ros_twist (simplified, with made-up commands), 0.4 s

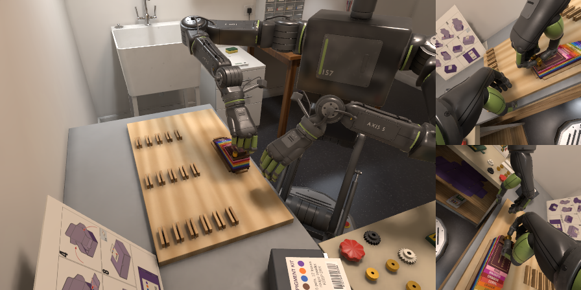R 396 -195 93, 0 0 -100, 64 76 0, 3, tips 18 34 106, 18 59 107, 7 45 63, -10 42 56, -22 42 51. L 430 -89 88, -9 -11 -99, -80 61 0, 35, tips 15 -22 125, 21 -71 125, 4 -72 126, -12 -73 122, -27 -75 109. Base. Camera 1046 66 618, -71 -39 -59, -48 88 0

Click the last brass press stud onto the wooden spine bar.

right_twist: {linear: {x: -0.001, y: 0.000, z: -0.022}, angular: {x: 0.00, y: 0.00, z: 0.00}}
right_gripper: {position: 0.000}
right_thumb: {thumb_x: 0.000, thumb_y: 0.000, thumb_z: 0.000}
right_index: {index_x: 0.000, index_y: 0.000, index_z: 0.000}
right_middle: {middle_x: 0.000, middle_y: 0.000, middle_z: 0.000}
right_ring: {ring_x: 0.000, ring_y: 0.000, ring_z: 0.000}
right_little: {little_x: 0.000, little_y: 0.000, little_z: 0.000}
left_twist: {linear: {x: 0.000, y: 0.000, z: 0.000}, angular: {x: 0.00, y: 0.00, z: 0.00}}
left_gripper: {position: 0.035}
left_thumb: {thumb_x: 0.000, thumb_y: 0.000, thumb_z: 0.000}
left_index: {index_x: 0.000, index_y: 0.000, index_z: 0.000}
left_middle: {middle_x: 0.000, middle_y: 0.000, middle_z: 0.000}
left_ring: {ring_x: 0.000, ring_y: 0.000, ring_z: 0.000}
left_little: {little_x: 0.000, little_y: 0.000, little_z: 0.000}
cmd_vel: {linear: {x: 0.000, y: 0.000}, angular: {z: 0.000}}
